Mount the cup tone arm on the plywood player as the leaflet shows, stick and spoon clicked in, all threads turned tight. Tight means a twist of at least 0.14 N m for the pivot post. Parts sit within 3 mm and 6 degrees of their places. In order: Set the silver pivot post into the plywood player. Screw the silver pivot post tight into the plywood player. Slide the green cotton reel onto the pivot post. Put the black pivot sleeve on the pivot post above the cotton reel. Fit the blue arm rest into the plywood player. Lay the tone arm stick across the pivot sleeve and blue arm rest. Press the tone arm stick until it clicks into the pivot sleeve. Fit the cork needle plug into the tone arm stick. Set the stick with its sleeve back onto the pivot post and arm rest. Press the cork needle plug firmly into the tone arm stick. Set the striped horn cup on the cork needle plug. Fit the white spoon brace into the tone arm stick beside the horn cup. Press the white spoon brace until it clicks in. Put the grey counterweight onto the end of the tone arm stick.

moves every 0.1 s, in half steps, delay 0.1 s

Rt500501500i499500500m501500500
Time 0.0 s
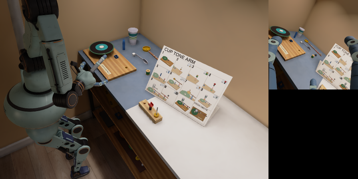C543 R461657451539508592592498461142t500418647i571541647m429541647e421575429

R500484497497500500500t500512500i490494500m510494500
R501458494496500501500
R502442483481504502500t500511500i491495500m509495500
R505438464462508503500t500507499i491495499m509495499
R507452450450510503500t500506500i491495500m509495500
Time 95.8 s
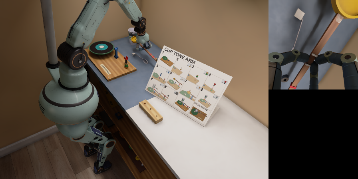C543 R522703577524592529581464547011t500482632i511507630m493506632e470583515

R411458475507498500500
R410462478498498507500
R413468478485498514500
R414474480476498518500
R423478481471498522500
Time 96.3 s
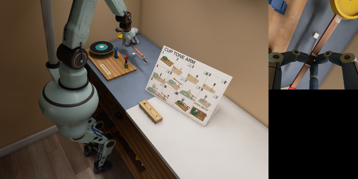C543 R500693570522592531581465548011t500482632i511507631m493506632e455570504

R434484485471500522500
R438490487471500522500
R444500490471498522500
R461518492479498516500
R479532496489500508500
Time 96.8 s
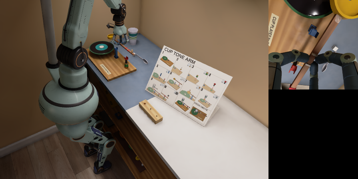C543 R480690565502600505584495554011t500482632i511507631m493506632e450569504

R490526497494500505500
hold
hold
hold
R500506500506500501500
R502514499508498501500
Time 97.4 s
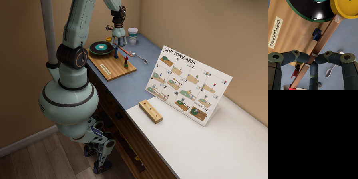C543 R478694564500600501584500554011t500482632i511507631m493506632e452571508

R500516497511498502500
R499516496511498502500
R500514497511498502500i501499500m501494497
R500514497510500503500
R500508497506500501500
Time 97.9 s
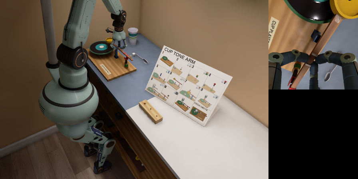C543 R478698564499600509583496555011t500482632i511507631m493506632e453571507

hold
hold
hold
R501500502503498500500
R501502502503496500500
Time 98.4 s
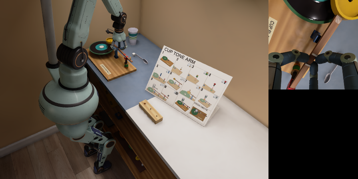C543 R478699564498599513583494556011t500482632i511507631m492506632e453571507

R500508500
R500512500
R500516500
R500516500
R500510500
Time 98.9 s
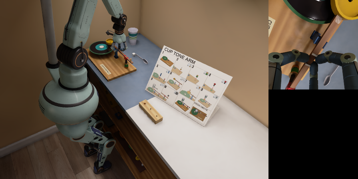C543 R478702564498599514582494557011t500482632i511507631m492506632e454572508

hold
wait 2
Rt500502499i501500500m501497499
Rt500501500i499500500m501500500
Rt500498500i502501500m498501500
Rt500496500i504502500m496502500
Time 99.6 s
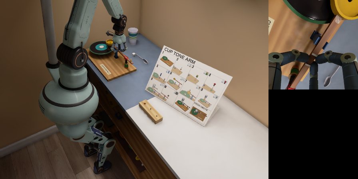C543 R478703564498599514582494557011t500482633i511507631m492506633e455572509

Rt500494499i506503500m489505499
Ri505503501m489505500
Rt500501500i504502501m493503500
hold
R500494500
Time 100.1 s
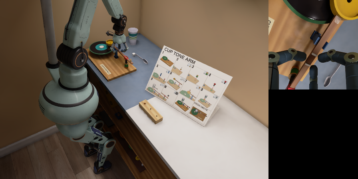C543 R478703564498599514582494557027t500476632i517510632m482511632e455572509

R500482500
R500474500
R499472498
R500480500
hold
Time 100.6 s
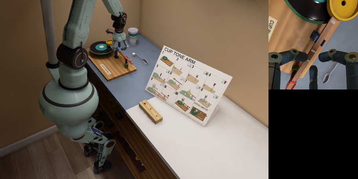C543 R478698564498599514582494557026t500479633i518510632m482511632e453570506

hold
R500500500
hold
R504500492t500505500i496498500m504497500
R511502479496500498500
R517502467492502499500t500505500
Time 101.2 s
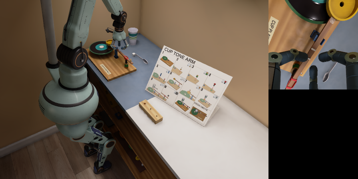C543 R478697564498599514582494557026t500479633i518510632m482511632e453570505

R520502460490504500500t500504500i496498500m504498500
R522504456489504498500t500504500i496498500m504498500
R522504456490502497500t500504500i496498500m504498500
R519504463492502499500t500504500i496497500m504498500
R516508468492502499500t500504500i496497500m504497500
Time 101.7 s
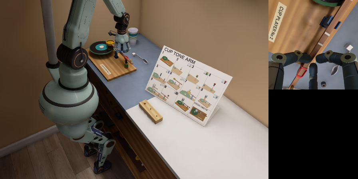C543 R484698552499600506583497555010t500487633i512507632m488507632e454569502

R512512476493502498500t500504500i496497500m504497500
R506514491t500505500i496498500m504497500
R500516497t500505500i496498500m504498500
R500516500t500503498i496498497m504498497
R500516500i496498498m504498498
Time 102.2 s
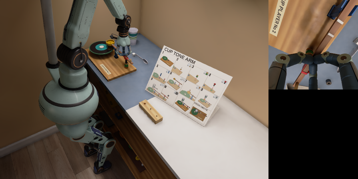C543 R487701547500600502584499554000t500493633i507504633m493504633e455570503

R498524501t500513490i483490485m516491486
R498530501t500522480i473484469m526485471
R497534500t500526474i469482458m530482459
R499538498t500525476i470482460m530482460
Rt500525476
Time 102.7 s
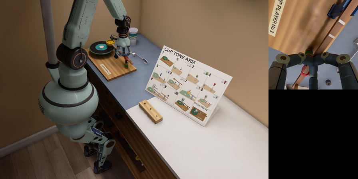C543 R487702548502600502584497554000t500494630i506503630m495503630e456571504

hold
hold
R498524497t500522480i472484466m528484466
R498512497t500509491i485491484m515491484
R499496498t500491501i504502499m496502499
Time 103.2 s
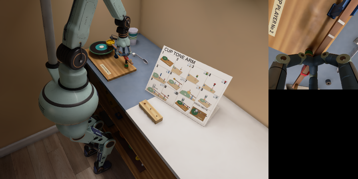C543 R487702548502600502584497554000t500495630i506504630m495504630e456571504

R499482498t500485503i512507502m488507502
R500472500m488507503
R500472500t500491502
R500484500t500497500
hold
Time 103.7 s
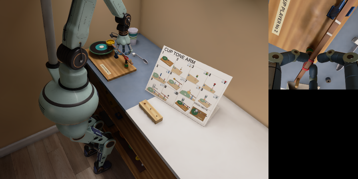C543 R487697547501600502584499554022t500480633i516509632m484509632e454569501

hold
hold
R502474496
R506448485500500497500
R517442457504498489500
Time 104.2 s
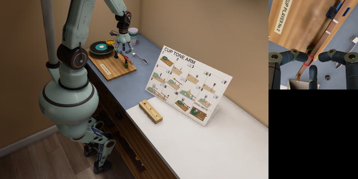C543 R487695547500600502584499554024t500479633i518510632m483510632e452568499

R530450430508494484500
R536468412510494480500
R539484403509494478500
R539494400506494478500
R539498400503494480500
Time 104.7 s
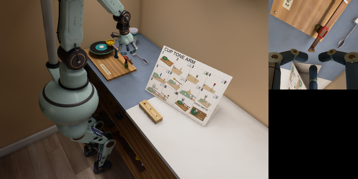C543 R497683525517598510579480558024t500480633i518510633m483510633e440561482

R539500400499494483500
R537502399495494486500
R537508399490496490500
R537514397488496494500
R535520398487496502500
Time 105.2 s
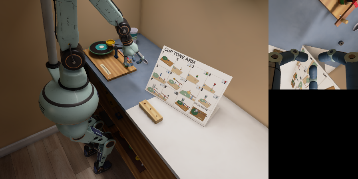C543 R507684498529595509573472562024t500480633i518510633m483510633e433560478

R535522398489496508500
R535528398491494514500
R535532398492494519500
R535534401493494523500
R535540403495494526500
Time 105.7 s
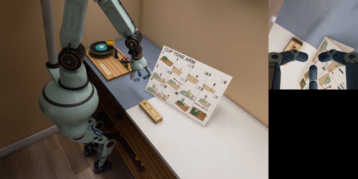C543 R517691471518598502572485568024t500480633i518510633m483510633e448562478

R531552416497496525500
R525560433497496520500
R515560461
R507552482498500504500
R501530494
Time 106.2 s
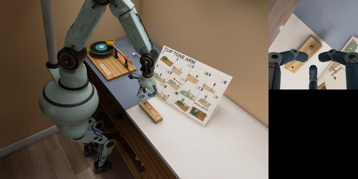C543 R523705453501600501570499571024t500480633i518510633m483510633e472572470

R500510500
hold
hold
R500520497
R500540497498498501500
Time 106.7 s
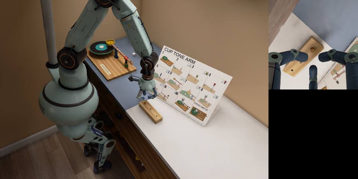C543 R523708453500600501570500571024t500480633i518510633m483510633e476574469

R502548499
R502546499
R500536500
R498524501
R500512500
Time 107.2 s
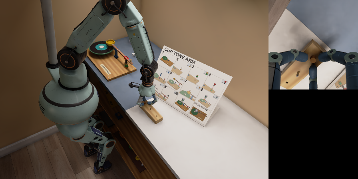C543 R523719452499600500570501572024t500480633i518510633m483510633e484580467

hold
hold
Rt500505500i496498500m504498500
hold
Rt500505500
Rt500504501i496498501m503498501
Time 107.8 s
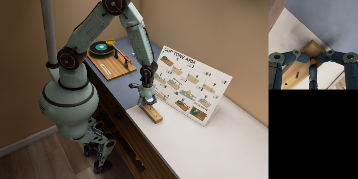C543 R523720452500600500570500572019t500483632i515509632m485509632e485581467

Ri497498501m503498501
Rt500503501i497498501m503498501
Rt500499500i500499500m504498500
Rt500500499i500499500m501500500
Rt500502498i497498498m502499498
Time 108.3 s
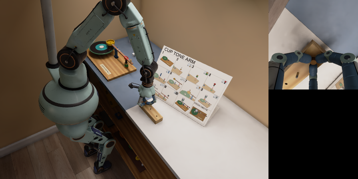C543 R523720452500600500570500572010t500487633i512507633m489506633e485581467

Rt500505498i494497497m504498497
R498492501
R500472500
R500452500t500503498
R498436501
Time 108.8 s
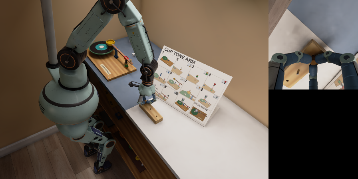C543 R523716452500600500570500572008t500488632i511506632m489506632e483580468

R496424511500496497500
R493414528502488493500
R488418550504482489500
R481434567505476486500
R481448580502470483500
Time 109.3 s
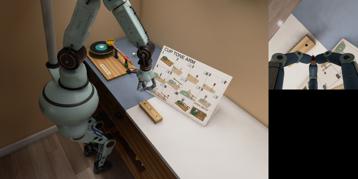C543 R521695461506600502562494578008t500488632i511506632m489506632e465568473

R480462583502470483500
R479468584504470482500
R477470583504470482500
R476470584502468483500
R473470586501468484500
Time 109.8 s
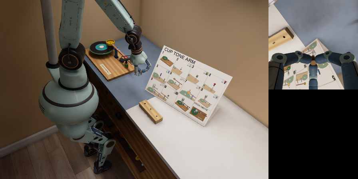C543 R516686481521598507539486591008t500488632i511506632m489506632e443562479

R470470586501468484500
R467470588501468484500
R462474589500466487500
R459476589500466490500
R455478589501466494500
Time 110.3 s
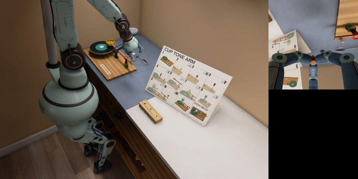C543 R506677507532594515503483599008t500488632i511506632m489506632e427560476

R451480590502464496500
R447484588502462499500
R444488585500464500500
R444492588498464501500
R445496590497464502500
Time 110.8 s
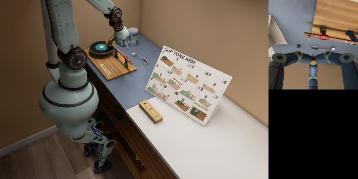C543 R493672529529593524474484595008t500488632i511506632m489506632e425559469

R448500587492466503500
R451504588490466503500
R455506587488466504500
R459508584486468505500
R463510583485468507500
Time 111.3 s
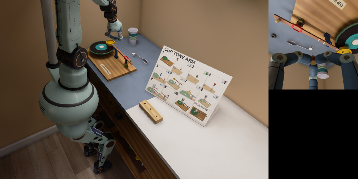C543 R478672552519595524444491583008t500488632i511506632m489506632e435560476

R465512582482468506500
R466514581480470507500
R465514579482470509500
R468518577483472508500
R470526573486472508500
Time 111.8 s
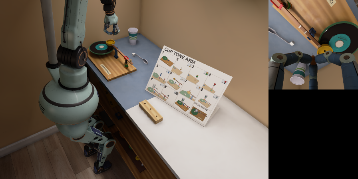C543 R467676576507599509421500562008t500488632i511506632m489506632e443565498

R471542565487476510500
R479558549490482507500
R487564532494488505500
R494556515498494501500
R498540504
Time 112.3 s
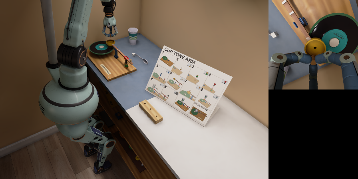C543 R461689590501600499412501547008t500488632i511506632m489506632e446576520

Ri495497496m503497498
R500502500501500502500
hold
hold
R496510498
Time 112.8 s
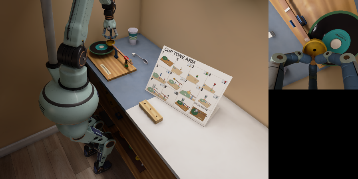C543 R460693590500600500411500546008t500488632i510506632m489505632e447577523

R492518496
R495512496
hold
R500500500
hold
hold
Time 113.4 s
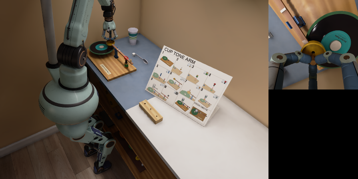C543 R459695589500600500411500546008t500488632i510506632m489505632e447578523

hold
R500504500
R500508500
R500512500
R500514500
R500514500
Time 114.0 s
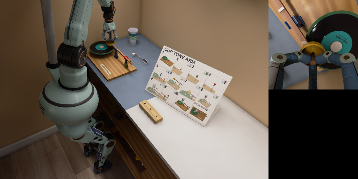C543 R459697589500600500411500546008t500488632i510506632m489505632e447579524

R500514500
R500512500
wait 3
Rt500502499i498498499m502499499
Rt500500499i499500500m501500500
Rt500498500i502501500m498501500
Rt500496500i504502500m496502500
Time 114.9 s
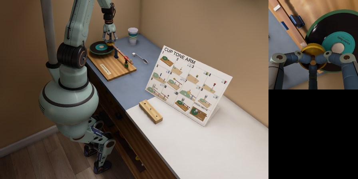C543 R459700589500600500411500546009t500487632i511507632m489506632e448580526

Rt500492500i507504500m493504500
Rm494504500
hold
hold
R500492500
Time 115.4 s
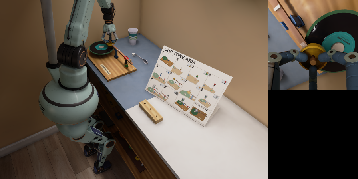C543 R459700589500600500411500546025t500479632i518511632m482510632e448580526

R500474500
R500462500
R500462500
R500472500
hold
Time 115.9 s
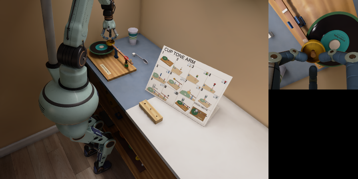C543 R459693589500600501411500546026t500478632i518511632m482510632e447577522

hold
R500500500
hold
Rt500497503i503502503m497502503
Rt500476511i521512512m480512512
Rt500443510i550529512m450529512
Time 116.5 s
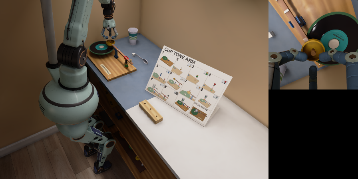C543 R459692589500600500411500546030t500477634i519512634m480511633e446577521

Rt500426497i564536500m436537500
Rt500437485i556532487m444533487
Rt500463483i536521482m464521482
hold
Rt500495496
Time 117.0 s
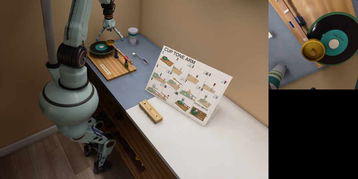C543 R459692589500600500411500546142t500394629i591553633m409553632e446577521

hold
R501498494497500502500t500512510i489493508m511494508
R502496486496498508500i489493508
R505492476494498515500t500511509m510494507
R507490467490498523500t500512508i492495505m508495505
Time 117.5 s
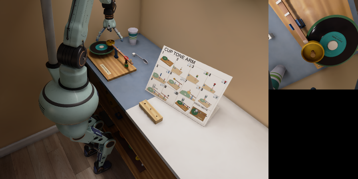C543 R459691587496600498411498546142t500401636i586550636m414550636e447577521

R509488463488498527500t500505504i494497505m506496505
R510486460489498528500t500504503
R508486461489500528500t500503502i497498503m503498503
R507488460488500527500t500504502i493496504m506496504
R507490460488498527500t500521507i471483509m528484509
